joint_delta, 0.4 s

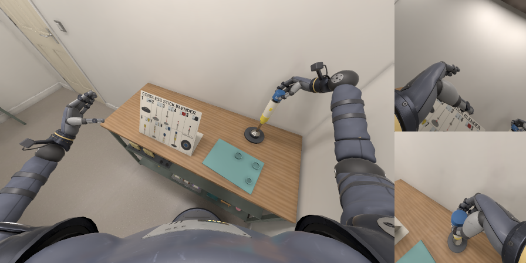R joints 38 43 -6 72 65 -70 14, 653 -406 369, 10 54 -84, 98 -19 0, 39, tips 15 17 124, 21 70 126, 4 72 125, -12 65 121, -28 90 109. L joints -16 54 8 94 3 40 125, 502 385 436, 43 -90 6, -80 -41 -43, 96, tips 15 12 123, 21 -106 124, 4 -106 125, -13 -107 122, -28 -104 102. Torso joints 929. Camera 123 -1 810, 57 0 -82, -1 -100 0

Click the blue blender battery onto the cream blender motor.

R490496501494500511491485t501515497i499489498m500496499r500500500l500500500
